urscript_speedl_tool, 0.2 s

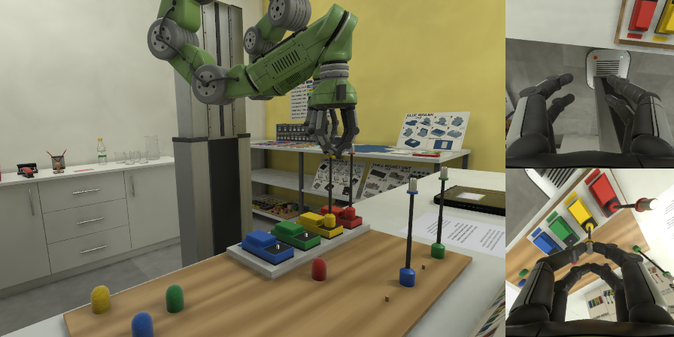R 178 71 652, 0 100 0, 100 0 7, 5, tips 18 -10 145, 18 11 146, -18 6 145, -18 -4 145. L 225 64 969, 0 100 0, -72 0 -70, 49, tips 18 33 147, 18 -32 147, -18 -32 147, -18 32 147. Base. Camera 1057, -1 17 99, 100 3 0

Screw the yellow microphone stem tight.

speedl(in_tool([0.009, -0.038, 0.000, -0.01, -0.01, 2.14]), a=5) # right
rq_move(255) # right
set_thumb([0.000, 0.000, 0.000]) # right
set_index([0.000, 0.000, 0.000]) # right
set_middle([0.000, 0.000, 0.000]) # right
set_ring([0.000, 0.000, 0.000]) # right
speedl(in_tool([0.000, 0.000, 0.000, 0.00, 0.00, 0.00]), a=5) # left
rq_move(155) # left
set_thumb([0.000, 0.000, 0.000]) # left
set_index([0.000, 0.000, 0.000]) # left
set_middle([0.000, 0.000, 0.000]) # left
set_ring([0.000, 0.000, 0.000]) # left
set_base([0.000, 0.000, 0.00])
